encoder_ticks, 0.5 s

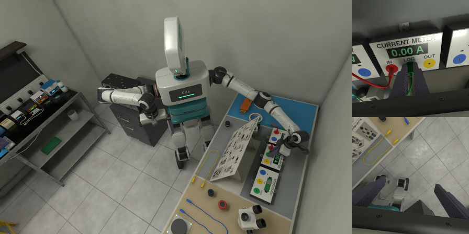R joints 141 41 -111 100 -51 98 -125, 394 -198 379, 0 0 -100, 0 -100 0, 128. L joints 66 43 -52 40 -102 106 43, 503 430 63, -24 -29 -92, 77 -64 0, 15. Torso joints 354. Base. Camera 1062 -59 1229, -67 -3 -74, 15 97 -18
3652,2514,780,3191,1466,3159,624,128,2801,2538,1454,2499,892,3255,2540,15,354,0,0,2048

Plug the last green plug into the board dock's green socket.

3651,2514,779,3192,1465,3158,624,128,2810,2541,1454,2503,891,3259,2541,31,354,0,0,2048
